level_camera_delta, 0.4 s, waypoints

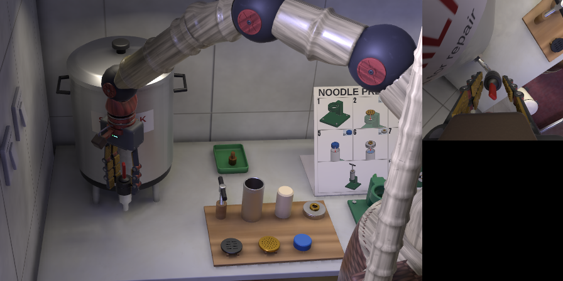R -170 1037 1292, 0 100 0, 86 0 -51, 51. Camera 1199, 2 57 82, 100 -4 0

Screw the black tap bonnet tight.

R500500500500394500500
